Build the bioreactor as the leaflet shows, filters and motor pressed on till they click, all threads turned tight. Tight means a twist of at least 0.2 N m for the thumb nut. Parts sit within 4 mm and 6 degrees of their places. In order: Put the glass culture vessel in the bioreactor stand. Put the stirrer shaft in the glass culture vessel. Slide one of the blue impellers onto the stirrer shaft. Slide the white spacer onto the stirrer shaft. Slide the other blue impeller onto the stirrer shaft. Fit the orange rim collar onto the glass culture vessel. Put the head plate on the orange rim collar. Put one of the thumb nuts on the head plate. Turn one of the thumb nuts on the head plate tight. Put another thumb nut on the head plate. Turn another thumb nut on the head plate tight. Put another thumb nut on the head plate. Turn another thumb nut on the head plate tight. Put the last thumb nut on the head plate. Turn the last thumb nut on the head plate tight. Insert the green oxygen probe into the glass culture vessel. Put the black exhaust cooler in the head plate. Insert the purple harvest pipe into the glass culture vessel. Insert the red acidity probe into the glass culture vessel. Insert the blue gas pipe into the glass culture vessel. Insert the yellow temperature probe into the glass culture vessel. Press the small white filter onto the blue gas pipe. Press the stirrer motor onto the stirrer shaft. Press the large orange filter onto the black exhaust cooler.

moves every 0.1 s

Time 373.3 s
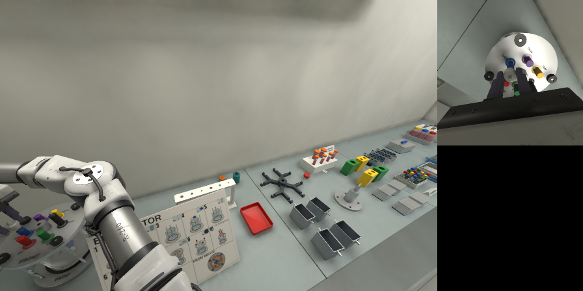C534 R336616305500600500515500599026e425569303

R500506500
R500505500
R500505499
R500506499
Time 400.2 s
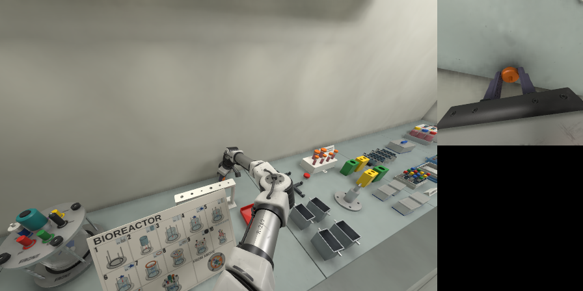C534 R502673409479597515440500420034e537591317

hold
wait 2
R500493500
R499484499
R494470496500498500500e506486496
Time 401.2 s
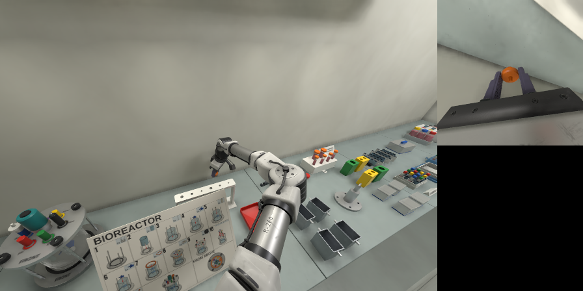C534 R488654400477596513452500412034e541580314

R451474467499485500500
R448474466500485500500
R448474466500485500500
R449474467499485501500
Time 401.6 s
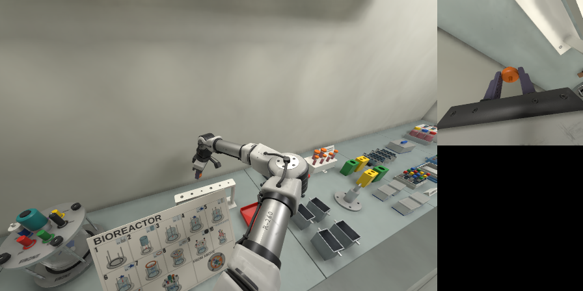C534 R466642385475597508473501404034e539571314

R449474467499486501500
R449474467500486500500
R449474466500485500500
R449474466499485500500e478491510
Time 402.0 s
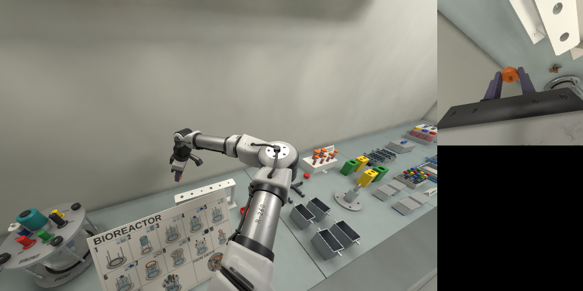C534 R444631371474597502494500400034e532564317

R449475467499485500500
R450475467500485500500
R450474467500485501500
R449474467500485501500
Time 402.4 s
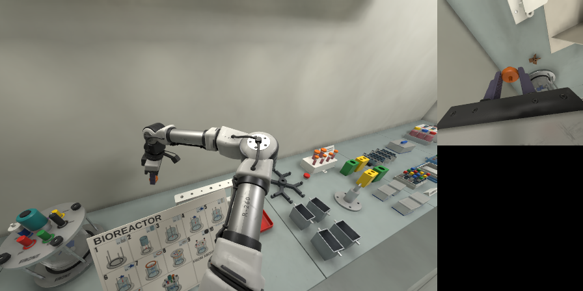C534 R422620356474597496516500401034e520560321

R449475467500485500500
R449474468500486500500
R450474467500486500500
R450474467500485500500
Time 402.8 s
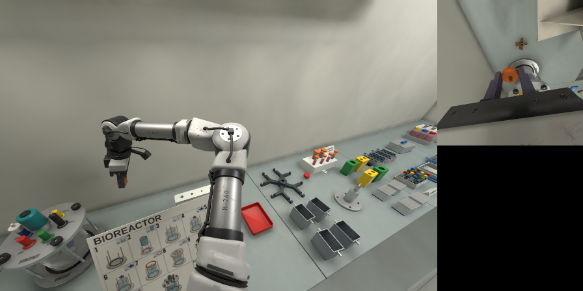C534 R399609342476597490538500407034e503555324

R450475467500485500500
R449475468500486501500
R449475468500486501500
R451476468500486500500e448498495
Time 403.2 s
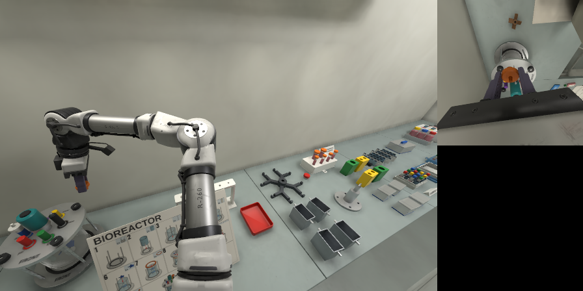C534 R378598328479597485557500418034e481551324

R454479469500486500500
R457493472500487500500
R462508475500489500500
R473523482500493500500
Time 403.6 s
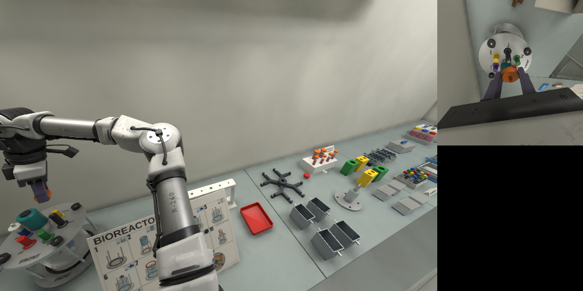C534 R360597316482597481571499430034e461553320

R485531490500496501500
R494527496500498501500
R499518499
R500510500
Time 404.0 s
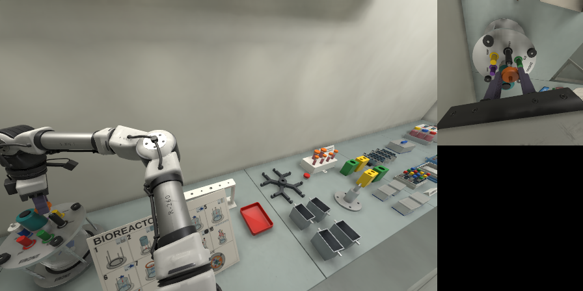C534 R357607314482597481573500431034e457558321

hold
R501502501
hold
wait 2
R499501500
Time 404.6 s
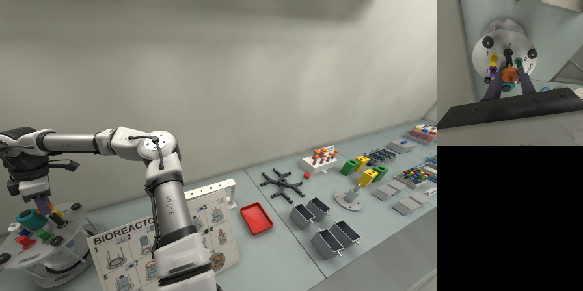C534 R358608315482597481573500431034e458559321

R499503499
R499504499
R500505500
R500505500
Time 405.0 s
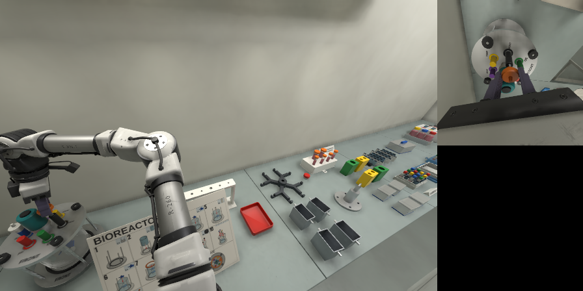C534 R357609315482597481573500431034e457559321

R500505500
R500505500
R500506500
R500506500
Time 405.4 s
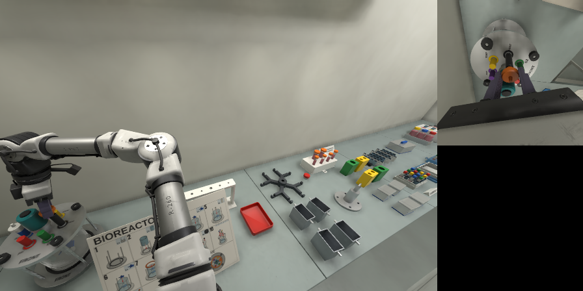C534 R357612315482597481573500431034e457560322

R500505500
R500505500
R500507500
R500510500
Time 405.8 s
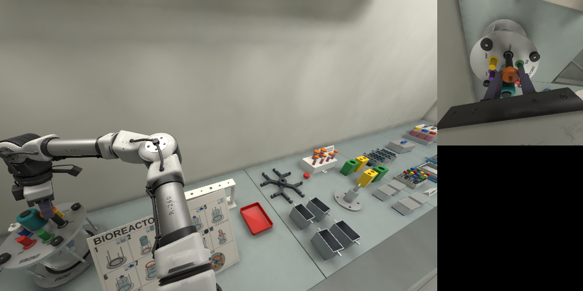C534 R357613315482596481572501431034e457561322

R500512500
R500514500
R500516500
R500518500
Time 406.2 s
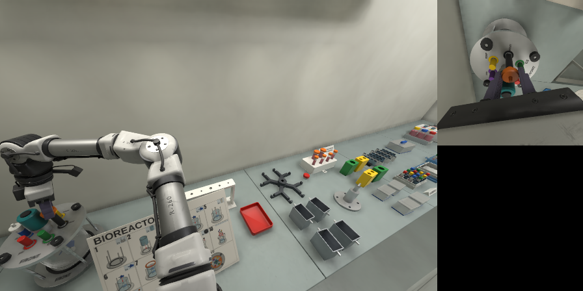C534 R357613315481596481572501431034e457561322

R500520500
R500520500
R499501501500500499500
hold
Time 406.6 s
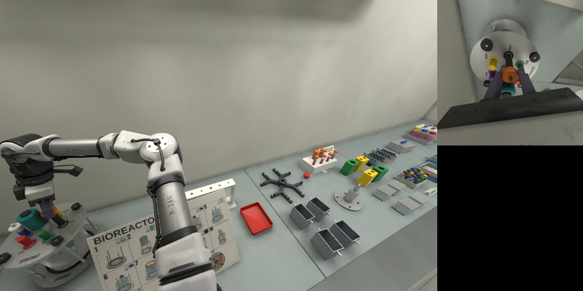C534 R357613315481596481572501431034e458561322

hold
hold
hold
hold
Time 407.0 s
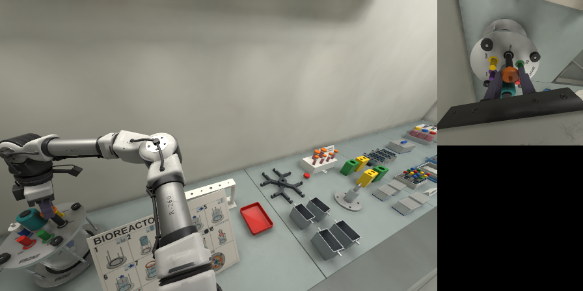C534 R357613315481596481572501431034e458561322

R500497499500500499500
R500494499
R500493499
R500494500
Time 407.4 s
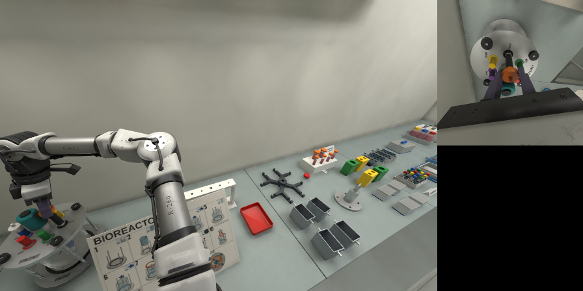C534 R357611314482597481572500431034e457560321

R500496501
hold
R500499500
hold
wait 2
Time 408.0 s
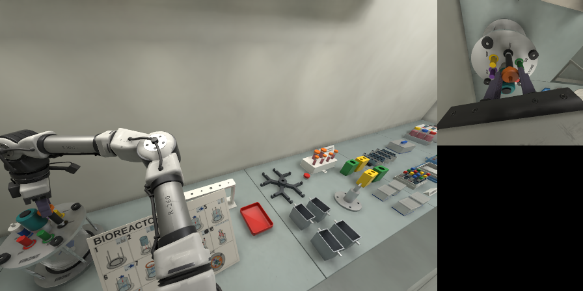C534 R357610315482597481572500431034e457559321

R500502500
R500504500
R500506500
R500506500500500500512
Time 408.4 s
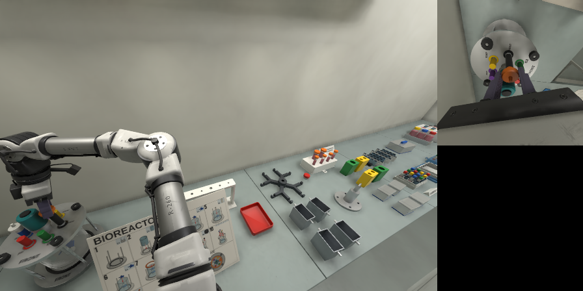C534 R357612315482597481572500431034e457560321

hold
R500501500
hold
hold
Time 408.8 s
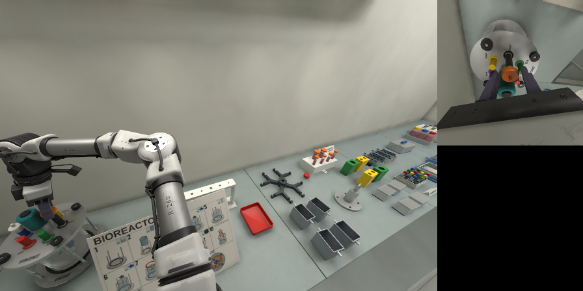C534 R357612315482597481572500431046e457560322

hold
R500499500
R500495500
R500488500
R500476500
